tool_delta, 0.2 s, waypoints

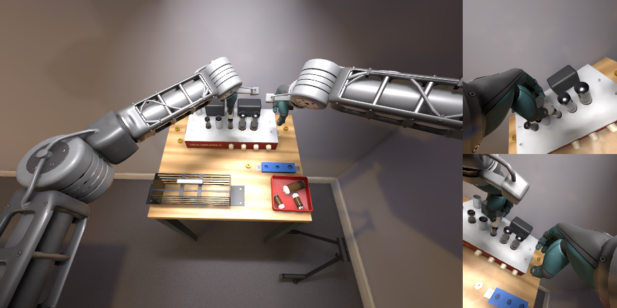R 149 432 400, 0 100 0, 3 0 100, 39, tips 16 20 124, 24 74 126, 6 74 125, -10 40 66. L -4 481 484, 0 100 0, -2 0 -100, 23, tips 15 -28 124, 24 -66 126, 7 -66 125, -10 -41 61. Head 1 59. Camera 649, 0 86 51, 100 0 0

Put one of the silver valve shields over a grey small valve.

R501500500500500500501t500500500m500501500r500500500 L498501514501500500485t500496499i500501500m500502499r500500500 E499500
